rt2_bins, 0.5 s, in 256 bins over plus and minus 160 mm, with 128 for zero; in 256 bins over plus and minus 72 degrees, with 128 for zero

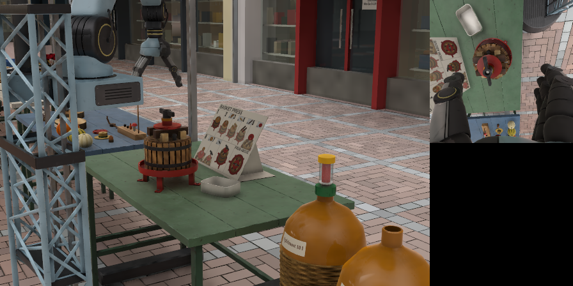R 505 382 424, 0 -1 -100, -97 24 0, 152, tips 0 -92 176, 30 90 178, 0 90 178, -30 90 178. Camera -624 -1579 707, 57 79 -23, 81 -58 -1

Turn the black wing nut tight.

1 128 128 128 128 128 128 0 128 128 128 128 128 128 128 128 128 128 128 128
